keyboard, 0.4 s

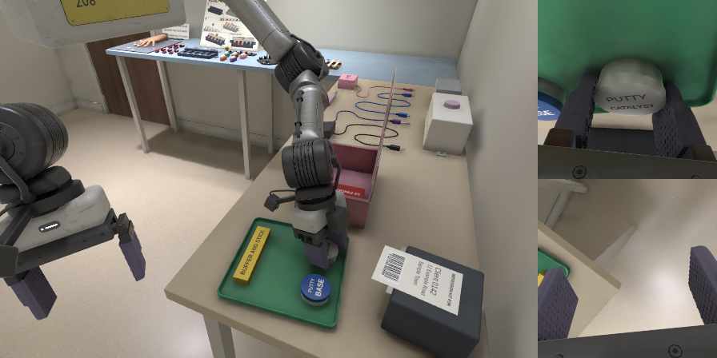R -213 304 225, 22 94 -26, -92 11 -39, 94. L 101 439 387, 24 94 -24, 70 0 71, 49. Base. Camera 464, -1 58 81, 100 2 0

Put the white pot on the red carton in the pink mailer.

L> r28 x3
